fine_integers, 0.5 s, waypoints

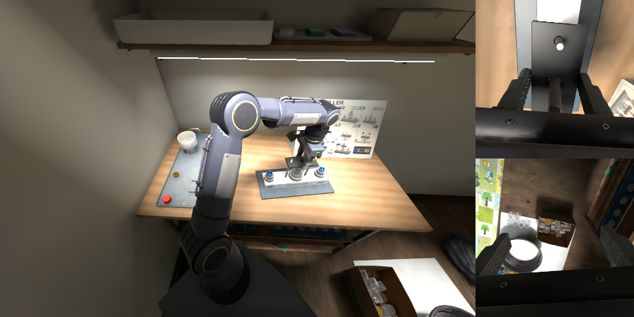R 326 -345 242, 0 0 -100, 47 88 0, 110. L 534 158 155, 0 0 -100, 66 75 1, 56. Base. Head 43 47. Camera 30 54 647, 50 46 -73, 68 -73 0
32595,-34484,24170,-7645,-30436,40,11000,53432,15777,15530,11081,29376,84,5641,0,0,0,7496,8241

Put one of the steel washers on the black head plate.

32606,-34474,24171,-7646,-30440,46,11000,53472,15814,17574,11088,29392,42,6065,0,-1,0,7486,8240
